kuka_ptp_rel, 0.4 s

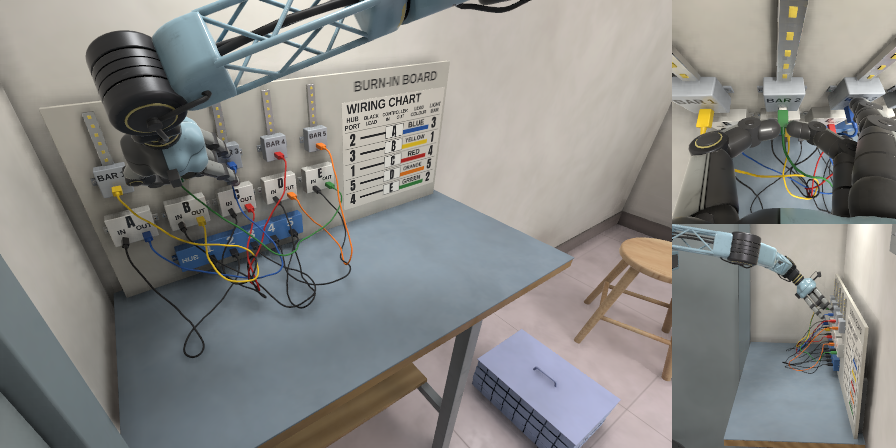R joints -1 95 74 88 36 -74 5, 797 520 263, 74 10 -67, 17 -99 4, 7, tips 0 -17 159, 30 94 177, 0 13 161, -30 95 176. Torso joints 774. Camera 147 392 505, 83 -22 -51, -28 -96 -3

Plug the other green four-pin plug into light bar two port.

PTP_REL {A1 -2.05, A2 -0.35, A3 -0.27, A4 -2.41, A5 1.34, A6 -2.68, A7 -1.05}
GRIP(0.0)
SET_torso({t1 -0.9})
